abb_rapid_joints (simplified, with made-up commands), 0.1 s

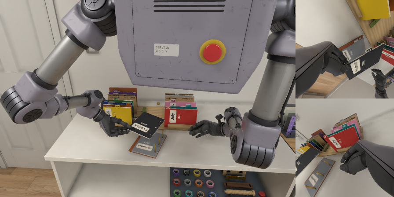R joints -12 -5 93 59 -59 -6, 352 -32 82, -19 86 -47, 98 13 -15, 4, tips 15 37 125, 21 57 125, 5 57 125, -12 57 122, -30 58 110. L joints -35 40 111 80 -56 85, 250 265 129, 14 -98 -16, -16 -18 97, 0, tips 15 -41 123, 21 -53 125, 5 -51 125, -12 -43 55, -28 -40 51. Torso joints 713. Base. Camera -479 -27 690, 86 23 -46, 25 -97 -2
T_ROB_R: MoveAbsJ [-12.4,-4.8,92.6,58.7,-59.5,-5.8], v10, fine, tool0;
T_ROB_R: g_MoveTo 4.5;
T_ROB_R: Set_thumb [15.1,37.1,124.6];
T_ROB_R: Set_index [21.3,56.6,125.3];
T_ROB_R: Set_middle [5.0,56.5,124.9];
T_ROB_R: Set_ring [-11.6,56.9,121.7];
T_ROB_R: Set_little [-30.3,57.7,109.5];
T_ROB_L: MoveAbsJ [-35.1,39.7,111.3,80.1,-55.5,84.6], v10, fine, tool0;
T_ROB_L: g_MoveTo 0.0;
T_ROB_L: Set_thumb [15.1,-40.5,123.2];
T_ROB_L: Set_index [21.0,-53.3,124.6];
T_ROB_L: Set_middle [5.0,-51.0,124.9];
T_ROB_L: Set_ring [-11.8,-43.1,55.5];
T_ROB_L: Set_little [-27.8,-40.2,51.0];
Set_torso [713.0];
Set_base [0.0,0.0,0.0];

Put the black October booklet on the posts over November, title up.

T_ROB_R: MoveAbsJ [-12.3,-4.8,92.6,58.7,-59.4,-5.9], v10, fine, tool0;
T_ROB_R: Set_thumb [15.2,37.1,124.7];
T_ROB_R: Set_index [21.2,56.7,125.0];
T_ROB_R: Set_middle [5.0,55.7,124.9];
T_ROB_R: Set_ring [-11.9,57.0,121.7];
T_ROB_R: Set_little [-30.6,58.1,109.5];
T_ROB_L: MoveAbsJ [-34.6,36.8,107.3,83.4,-55.4,83.5], v200, fine, tool0;
T_ROB_L: g_MoveTo 0.5;
T_ROB_L: Set_thumb [19.7,-71.9,106.4];
T_ROB_L: Set_index [19.9,-36.7,116.5];
T_ROB_L: Set_middle [5.0,-36.3,115.6];
T_ROB_L: Set_ring [-11.7,-43.2,55.4];
T_ROB_L: Set_little [-27.6,-40.3,51.0];
Set_base [-0.1,0.2,0.0];
